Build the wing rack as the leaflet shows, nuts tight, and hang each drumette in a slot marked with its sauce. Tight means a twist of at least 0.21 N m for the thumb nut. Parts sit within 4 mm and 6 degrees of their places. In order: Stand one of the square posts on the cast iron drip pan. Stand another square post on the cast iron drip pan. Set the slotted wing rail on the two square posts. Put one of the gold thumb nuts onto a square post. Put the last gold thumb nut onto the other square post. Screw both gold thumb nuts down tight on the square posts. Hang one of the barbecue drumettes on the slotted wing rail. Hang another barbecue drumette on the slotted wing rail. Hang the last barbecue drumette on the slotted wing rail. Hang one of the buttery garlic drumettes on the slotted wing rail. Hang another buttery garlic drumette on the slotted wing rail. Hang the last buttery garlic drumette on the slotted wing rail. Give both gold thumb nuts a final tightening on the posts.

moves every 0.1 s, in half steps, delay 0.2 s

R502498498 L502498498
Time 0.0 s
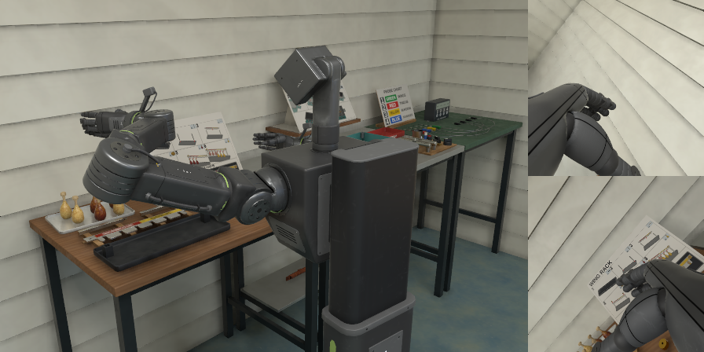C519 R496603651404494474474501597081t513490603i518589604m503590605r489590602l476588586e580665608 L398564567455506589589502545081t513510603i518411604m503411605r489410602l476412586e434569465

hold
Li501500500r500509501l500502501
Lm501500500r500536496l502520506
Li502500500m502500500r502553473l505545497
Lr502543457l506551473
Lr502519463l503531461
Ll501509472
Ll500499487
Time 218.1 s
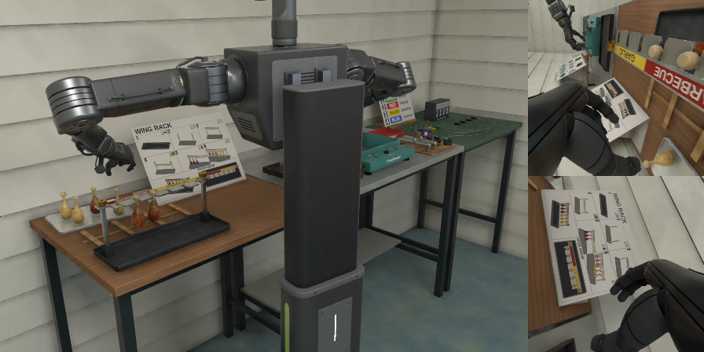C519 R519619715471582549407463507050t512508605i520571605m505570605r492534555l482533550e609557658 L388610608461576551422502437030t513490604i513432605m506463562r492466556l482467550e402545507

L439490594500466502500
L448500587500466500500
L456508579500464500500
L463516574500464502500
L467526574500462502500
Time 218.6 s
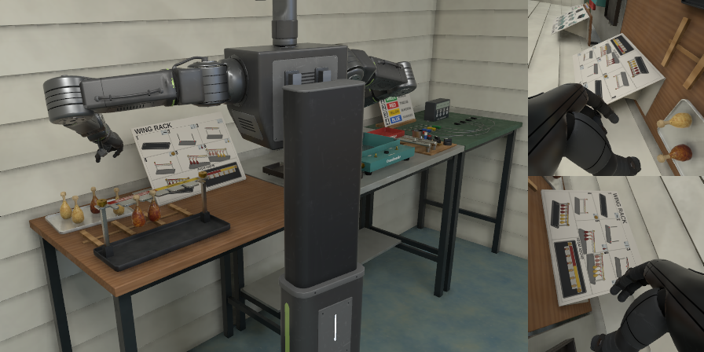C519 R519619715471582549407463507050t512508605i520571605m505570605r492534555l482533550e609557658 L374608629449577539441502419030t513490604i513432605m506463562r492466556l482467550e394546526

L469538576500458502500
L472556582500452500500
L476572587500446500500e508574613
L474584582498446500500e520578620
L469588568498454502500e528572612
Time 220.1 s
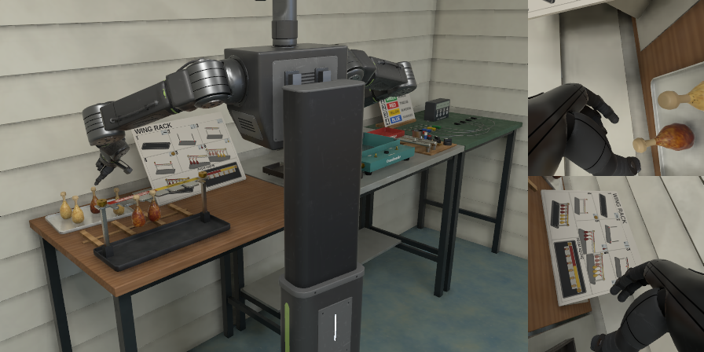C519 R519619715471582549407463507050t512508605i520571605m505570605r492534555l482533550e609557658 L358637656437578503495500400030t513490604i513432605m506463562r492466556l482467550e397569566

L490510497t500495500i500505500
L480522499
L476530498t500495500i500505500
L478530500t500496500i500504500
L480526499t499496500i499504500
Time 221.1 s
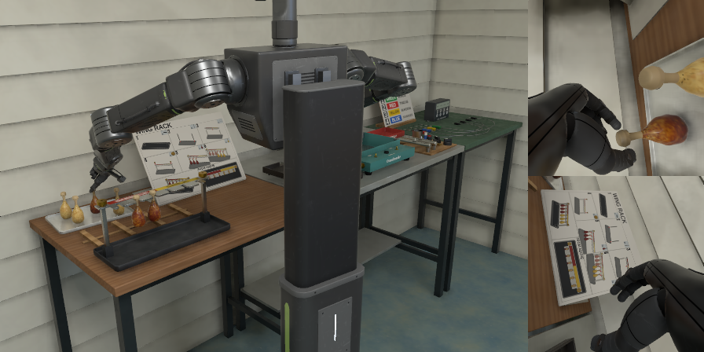C519 R519619715471582549407463507050t512508605i520571605m505570605r492534555l482533550e609557658 L352645657437578503495500400014t513480604i513443605m506463562r492466556l482467550e401573572

Lt500496500i501505500
Lt500496500i501505500
Lt500500499i500501500
Lt501495499i501506498m499500499r500500499l500500499
Lt501489497i502511496m500500497r500500497l501500498
L500496496t501485496i502514495
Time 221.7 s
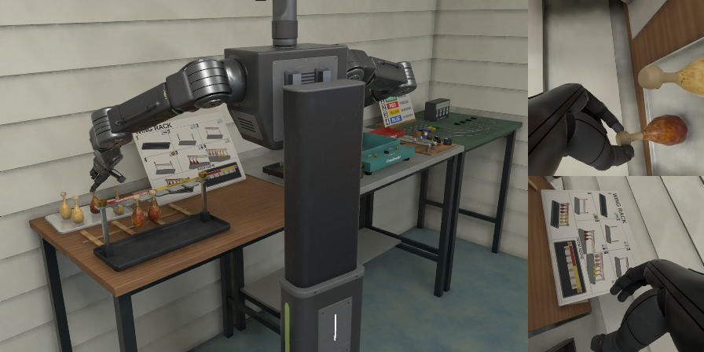C519 R519619715471582549407463507050t512508605i520571605m505570605r492534555l482533550e609557658 L352645657437578503495500400009t513477604i513448606m506463562r492466556l482467550e401573572

L500482496m500500497r500500497l501500498
L500464496t502485495i502513495m500500497l501500498
L502444498r500500498
L502434498m500500497r500500498l500500498
L502438498t501486496r500500498l500500498
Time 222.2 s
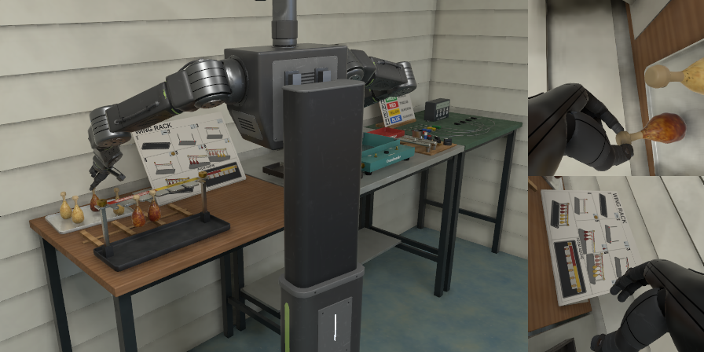C519 R519619716471582549407463507050t512508605i520571605m505570605r492534555l482533550e609557658 L352641657437578503495500400006t513475604i513450605m506463558r492467552l483467547e399570569

L500450496
L500468498m500500498r500499498l500499498
hold
hold
Lm500499498r500499499l500499499
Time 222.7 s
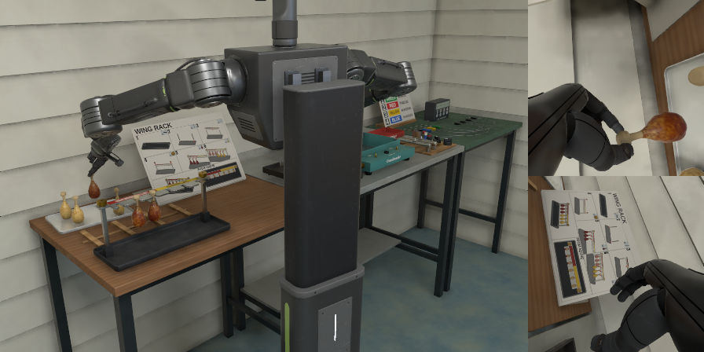C519 R519619715471582549407463507050t512508605i520571605m505570605r492534555l482533550e609557658 L352630657437578503495500400006t513475604i513450605m506463554r492466549l482467544e396564566

hold
L502494496
L504468494
L505436490500502500500t502485496r499499499
L507404486500504500500e480446469
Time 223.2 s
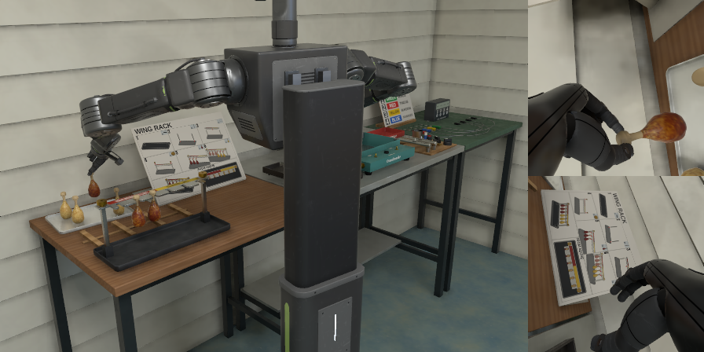C519 R519619715471582549407463507050t512508605i520571605m505570605r492534555l482533550e609557658 L352629657437578503495500400007t513475604i513450605m506462552r492465548l482465543e395564566

L511386481500506500500e479436460
L523384464500510500500
L534394444500516500500
L546416421498524500500
L555442404498530500500
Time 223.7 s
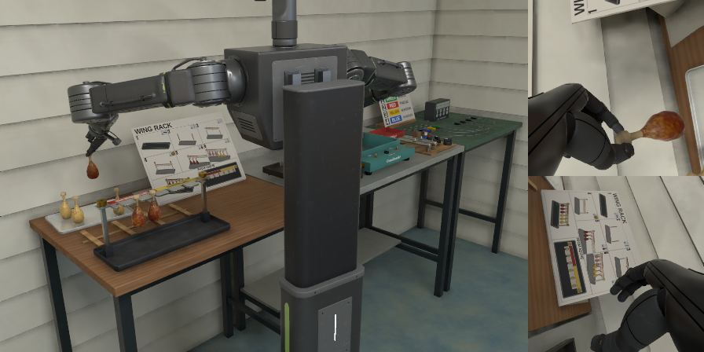C519 R519619716471582549407463507050t512508605i520571605m505570605r492534555l482533550e610557658 L356605651437577507489500401007t513475605i513450605m506462552r491464547l482465543e391551553

L562468392498534500500
L566486388498536502500
L568496387498538502500
L568500387496538500500
L568502387496538500500
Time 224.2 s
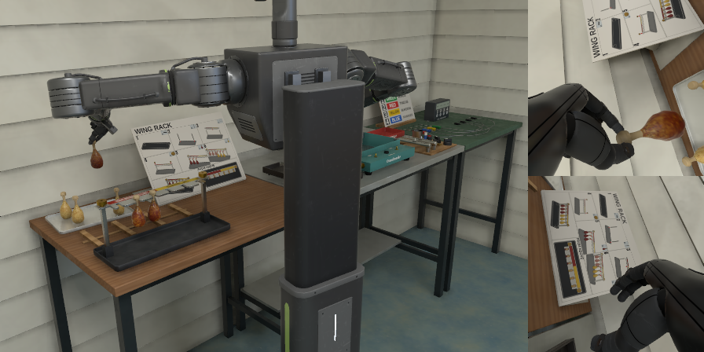C519 R519619715471582549407463507050t512508605i520571605m505570605r492534555l482533550e609557658 L368597631438576520467498406007t514475605i513450605m506462552r491464547l482465543e394546525

L568502387498538500500
L568502387498536500500
L568500387498536500500
L566500386496536500500e577490403
L566500388496538500500e587498408
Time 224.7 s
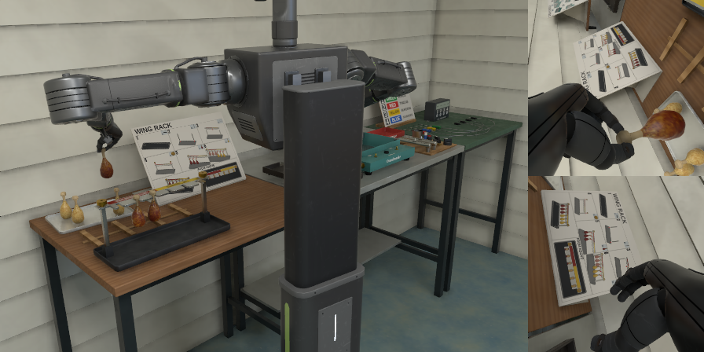C519 R519619715471582549407463507050t512508605i520571605m505570605r492534555l482533550e609557658 L383597606446576536441496419007t514475605i513450605m506462552r491464547l482465543e407542500

L566500388498538500500e594508416
L568502391498538500500e604514421
L566508390498538500500
L565520396498536500500
L554550412498530500500
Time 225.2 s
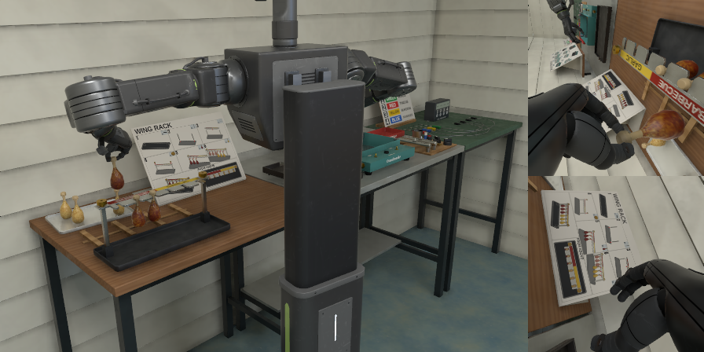C519 R519619715471582549407463507050t512508605i520571605m505570605r492534555l482533550e609557658 L398598581456576548421493439007t514475605i513450605m506462552r491464547l482465543e429544481

L539582435498524500500
L521606459498516498500
L505610482
L485588509498504500500
L470556528
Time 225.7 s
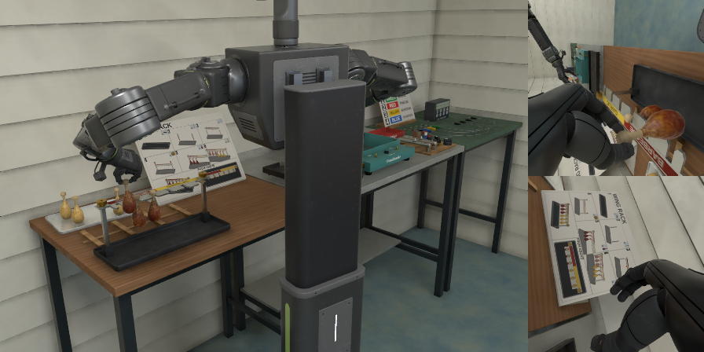C519 R519619715471582549407463507050t512508605i520571605m505570605r492534555l482533550e609557658 L408616566467576556411493456007t514475605i513450605m506462552r491464547l482465543e437549477

L463528537
L465512538
L474508530
L480508521
L489506511
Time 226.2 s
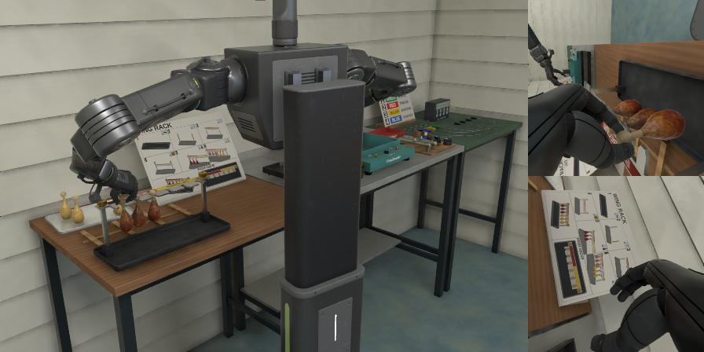C519 R519619715471582549407463507050t512508605i520571605m505570605r492534555l482533550e609557658 L400624573467577555410492457007t514475605i513450605m506462552r491464547l482465543e424552484

hold
hold
hold
L502498498
hold
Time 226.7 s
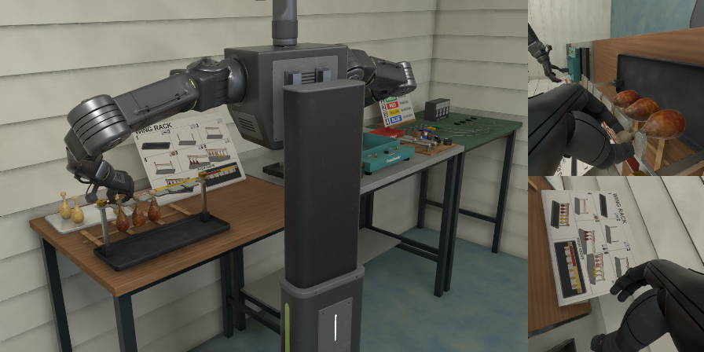C519 R519619715471582549407463507050t512508605i520571605m505570605r492534555l482533550e609557658 L399625575467576555410492457007t514475605i513450605m506462552r491464547l482465543e422552486

Lt500492498i501506498
Lt500501500i500501500
Li500499500
Lt500501500i500499500
Lt500501500i500498500
Lt500502500i500498500
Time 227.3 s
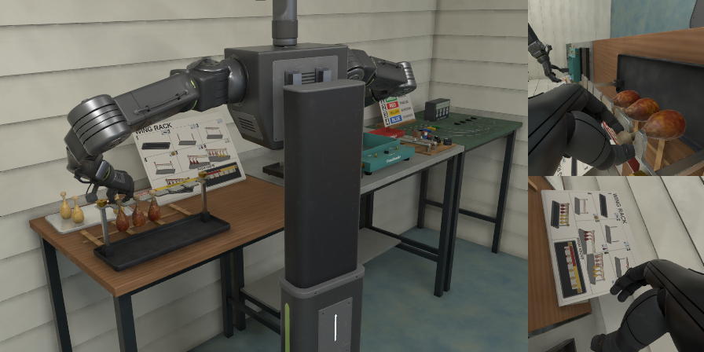C519 R519619715471582549407463507050t512508605i520571605m505570605r492534555l482533550e609557658 L399625575467576555410492457010t514477605i513448605m506462552r491464547l482465543e422552486

Lt500508500i500491500m500501504r500500503l500500501
Lt499512500i499486500m500502506r500501503l500501505
Li499487500m500501507r500501506l500501503
Lm500500505
Lm500500504l500500501
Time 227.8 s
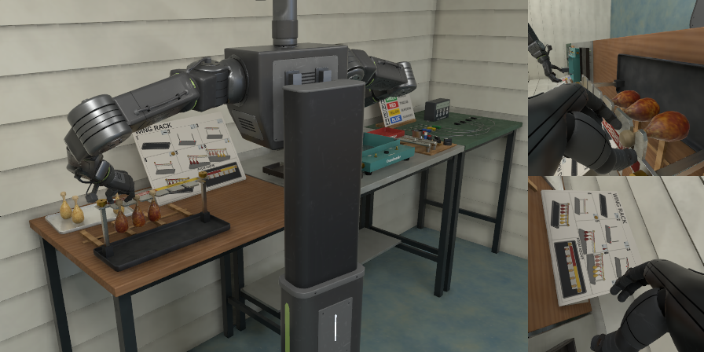C519 R519619715471582549407463507050t512508605i520571605m505570605r492534555l482533550e609557658 L399625575467576555410492457026t513488605i513435605m506464558r491465551l481466547e422552486

Lr500500502
hold
Ll501500501
Ll501500501
Lr500501501l500500501
Ll500500501
hold
L502498498
Ll501500501
L507486488
L516464473
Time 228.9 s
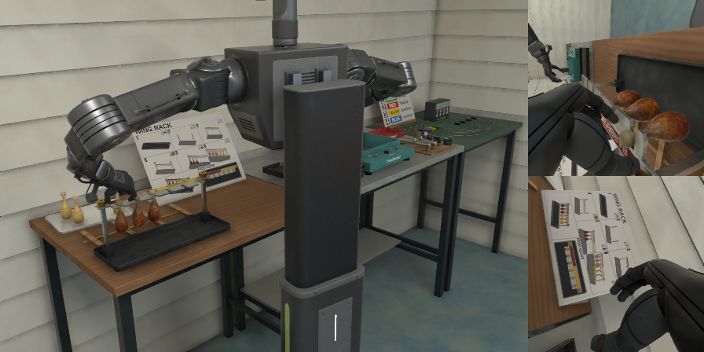C519 R519619715471582549407463507050t512508605i520571605m505570605r492534555l482533550e609557658 L399625575467576555410492457030t512490605i512432605m506464562r491467556l482466549e422552486

L513452489500500498500l500501500
L498460534
L478476583502500496500
L464490612
L457500621500498496500e393478601
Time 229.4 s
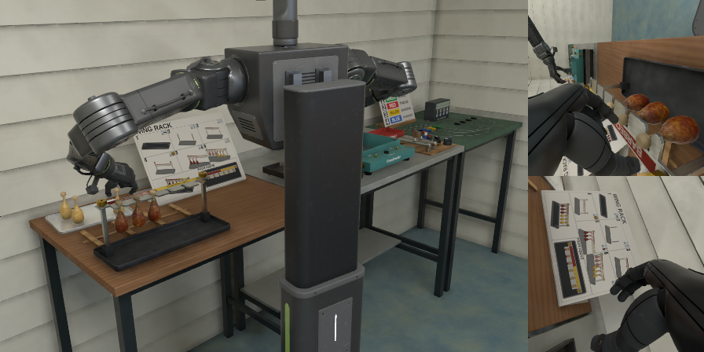C519 R519619715471582549407463507050t512508605i520571605m505570605r492534555l482533550e609557658 L399617579468577555410493457030t512490605i512432605m506464562r491467556l482467550e421550487

L457504623e398472615
L461510624502498498500
L463514622502498498500
Re500498500 L462522618502498498500e439504626
L462530618502498498500e455524623
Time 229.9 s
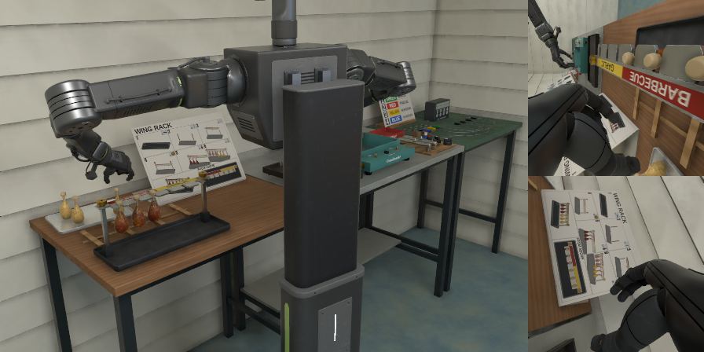C519 R519619715471582549407463507050t512508605i520571605m505570605r492534555l482533550e609557658 L390619607470578555410497456030t512490605i512432605m506464562r491467556l482467550e399546513

L464536618502498498500e470548616
L464538618502496498500e482560613
L464544610502496498500e494570606
L465550598502498498500e505574605
L470552580e514576591
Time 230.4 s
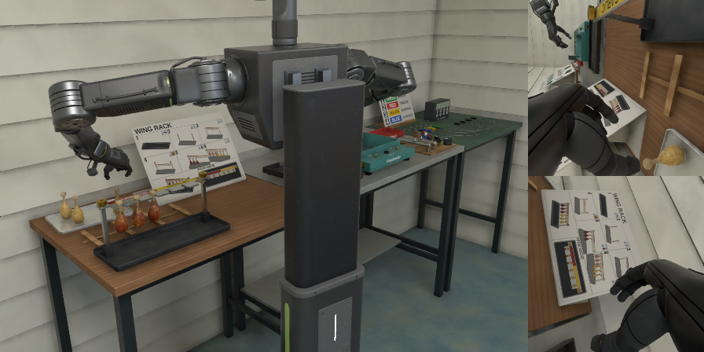C519 R519619715471582549407463507050t512508605i520571605m505570605r492534555l482533550e609557658 L381627634471578555411499455030t512490605i512432605m506464562r491467556l482467550e392555539

L474552560e521568578
L483542537e518552553
L491524517
hold
hold
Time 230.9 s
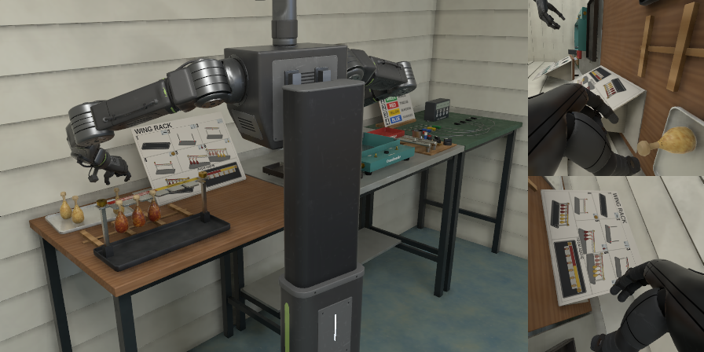C519 R519619716471582549407463507050t512508605i520571605m505570605r492534555l482533550e609557658 L376637647472578556411500455030t512490605i512432605m506464562r491467556l482467550e395568555

L500500496
hold
L498506502t500495500i500505500
L493518512
L491526517i500505500e517530537
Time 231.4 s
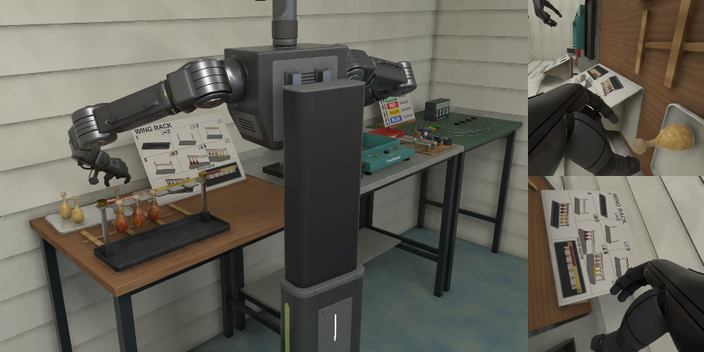C519 R519619715471582549407463507050t512508605i520571605m505570605r492534555l482533550e609557658 L375638647471578556411499454028t513489605i512433605m506464562r491467556l482467550e395569555

L488530521t500496500i500505500e523536542
L491528517500498500500t500495500i500505500e523534540
L493524516i500505500e521528538
L495516510t500495500i500505500
L498508504t500495500i500505500
